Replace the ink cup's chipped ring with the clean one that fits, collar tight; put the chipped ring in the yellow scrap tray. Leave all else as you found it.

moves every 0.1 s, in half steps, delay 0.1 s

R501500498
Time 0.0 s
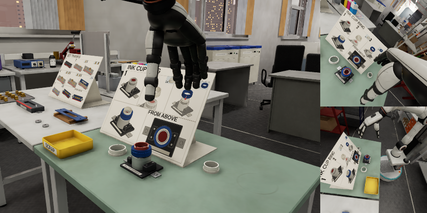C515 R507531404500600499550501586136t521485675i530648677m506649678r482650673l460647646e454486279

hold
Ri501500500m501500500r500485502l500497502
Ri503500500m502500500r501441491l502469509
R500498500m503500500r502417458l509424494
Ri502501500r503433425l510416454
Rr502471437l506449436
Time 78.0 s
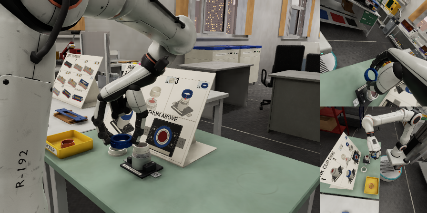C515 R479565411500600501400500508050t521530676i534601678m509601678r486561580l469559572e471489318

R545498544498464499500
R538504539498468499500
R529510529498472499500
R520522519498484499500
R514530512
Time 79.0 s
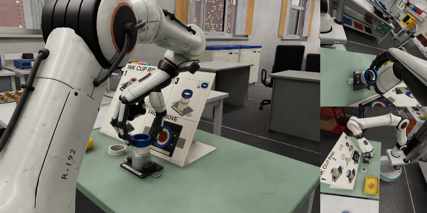C515 R489570421500600500402500482050t521530676i534601678m509601678r486561579l469559572e479499338

hold
R496502500499500493500
R491508501494500487500
R489512500494500487500
R496512500495500491500
R499512497
R501512498
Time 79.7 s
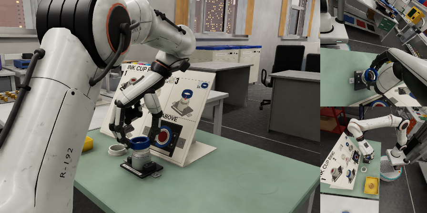C515 R488573422509599495402508481050t521530676i534601678m509601678r486561579l469559572e477499339

R501508496
R501504496
R503502497
R503502497
R506502496501500503500
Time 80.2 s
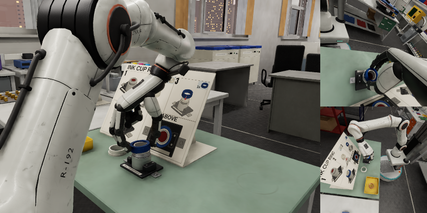C515 R488575421509600496402508482050t521530676i534601678m509601678r486561579l469559572e478499339

R506502496504500506500i497484496
R504504495505500509500t503530493
R504504495506500511500t503530492i498483496
R503506497504500510500t503532492m500484495
R501508498503500508500t503533492i498482496m500483495
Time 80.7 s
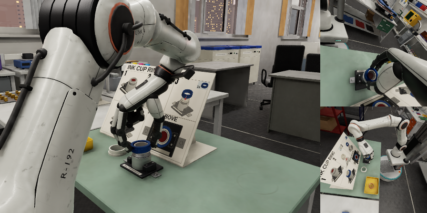C515 R488575421502600500402502482049t521530676i534601678m509601678r486561579l469559572e479499338

R498510499t503534491
R498512499
hold
hold
R497502497497498497500t503533492
R495492496496500494500
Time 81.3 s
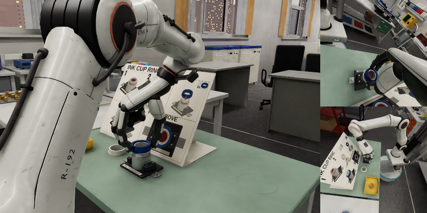C515 R488575421501600501402501482049t521530676i534601678m509601678r486561579l469559572e479499338

R492490499493500491500
R494490500493500486500t503531492i498484496m500485495
R496498500t503530493i498485496m500486495
R498500499t503529493
R501504496
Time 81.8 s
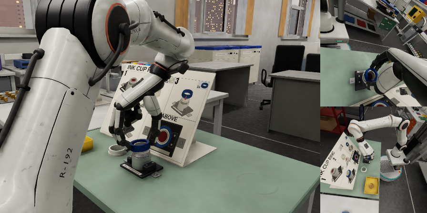C515 R487574421509599496402508481050t521530677i534601678m509600678r486561579l469559572e477499339

R501504496500500500500
R501502496
R504502495t502531492
R504502495501500503500
R504502495503500508500
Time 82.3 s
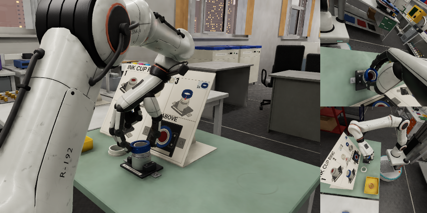C515 R488575421509599496402508481050t521530676i534601678m509600678r486561579l469559572e477499338

R504502495504500510500t504532492i497484496m499485495
R504504495506500511500t504533491i497483496m499484495
R501506496505500509500
R501508498502500505500t504534491i498482496m500483495
R499510497500500504500t504536490m500483494
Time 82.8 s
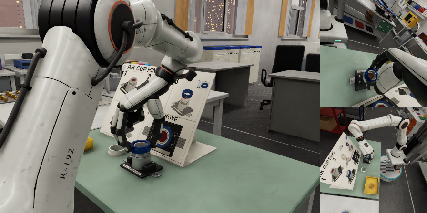C515 R488575421501600500402501482049t521530676i533601678m509600678r486561579l469559572e479498337

R498512499i498481495
hold
hold
R501502498497500497500
R502492501496500494500
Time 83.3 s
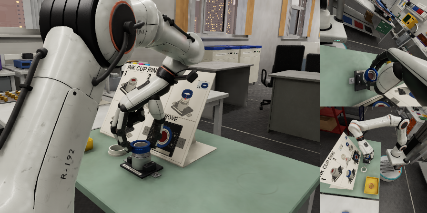C515 R488575421502600499402502482049t521530676i534601678m509600677r486561579l469559572e479498337

R499490502494500489500
R497490501494500487500
R496496500495500491500
R498500499t503535491i497482496m500484495
R501504498
